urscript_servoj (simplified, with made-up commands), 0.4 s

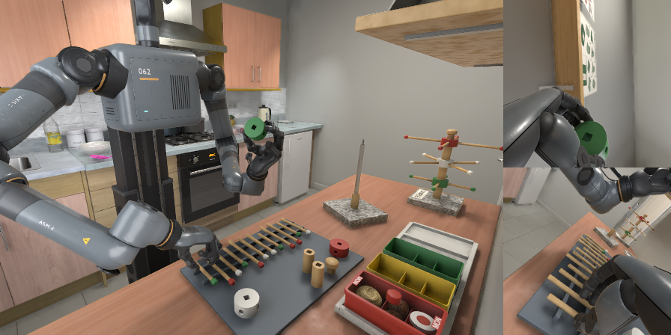R joints 16 58 -51 91 -69 41 95, 427 -128 58, 3 19 -98, 15 97 19, 22, tips 17 28 124, 25 66 125, 6 66 125, -13 40 67. L joints -4 20 -41 103 22 59 93, 448 61 367, 0 -65 76, -85 -41 -34, 46, tips 17 -14 123, 26 -77 125, 6 -77 124, -14 -43 56. Torso joints 831. Base. Camera 872 -457 474, -62 72 -30, 76 65 0
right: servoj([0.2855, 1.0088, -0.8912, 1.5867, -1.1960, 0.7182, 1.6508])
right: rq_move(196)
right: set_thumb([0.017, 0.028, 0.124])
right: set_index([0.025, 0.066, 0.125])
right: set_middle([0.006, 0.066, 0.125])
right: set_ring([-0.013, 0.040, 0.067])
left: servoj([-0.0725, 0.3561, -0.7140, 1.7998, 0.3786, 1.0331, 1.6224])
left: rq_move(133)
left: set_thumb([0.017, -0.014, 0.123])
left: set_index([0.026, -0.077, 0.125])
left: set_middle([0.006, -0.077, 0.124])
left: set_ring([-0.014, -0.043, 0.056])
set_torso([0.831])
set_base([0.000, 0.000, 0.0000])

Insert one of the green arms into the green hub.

right: servoj([0.2834, 0.9922, -0.8976, 1.5691, -1.1984, 0.7131, 1.6387])
right: rq_move(216)
right: set_thumb([0.017, 0.033, 0.123])
right: set_index([0.025, 0.063, 0.124])
right: set_middle([0.006, 0.064, 0.124])
right: set_ring([-0.013, 0.041, 0.067])
left: servoj([-0.0725, 0.3588, -0.7139, 1.8001, 0.3787, 1.0339, 1.6250])
left: rq_move(172)
left: set_thumb([0.022, -0.055, 0.110])
left: set_index([0.024, -0.054, 0.120])
left: set_middle([0.006, -0.055, 0.117])
left: set_ring([-0.013, -0.043, 0.056])
set_base([0.000, 0.000, 0.0002])
